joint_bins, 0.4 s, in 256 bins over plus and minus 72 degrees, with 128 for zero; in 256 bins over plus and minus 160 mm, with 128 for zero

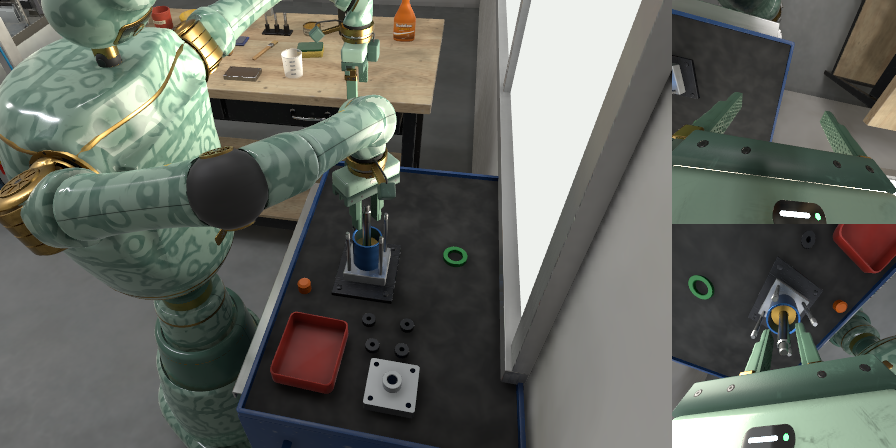R joints 113 7 -111 86 -95 88 -90, 455 4 155, 0 0 -100, -70 -71 0, 32. L joints 123 70 -106 119 144 -118 88, 376 333 222, 0 0 -100, 0 100 0, 110. Torso joints 417. Base. Camera 575 -636 795, -19 68 -71, 97 22 -5

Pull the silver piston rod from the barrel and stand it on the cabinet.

128 128 128 128 128 128 128 18 128 128 128 128 128 128 128 255 128 128 128 128
